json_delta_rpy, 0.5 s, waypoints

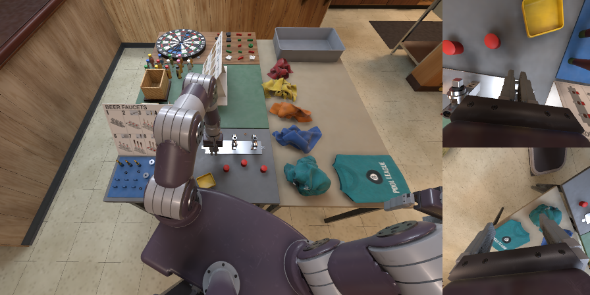R 323 -433 360, 0 0 -100, 0 100 0, 94. L 397 254 80, -15 -7 -99, -41 91 0, 12. Base. Head 25 60. Camera 3 27 921, 45 21 -87, 42 -91 0

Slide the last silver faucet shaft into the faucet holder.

{"right": {"position": {"x": 0.0, "y": 0.5, "z": 0.2}}, "left": {"position": {"x": 10.9, "y": 5.1, "z": 0.0}, "rotation": {"roll": 0.2, "pitch": 0.6, "yaw": -0.1}, "grip": 0.10}, "base": {"forward": 0.2, "left": -0.2, "turn_left": 0.0}, "head": {"pan": -0.3, "tilt": -0.1}}
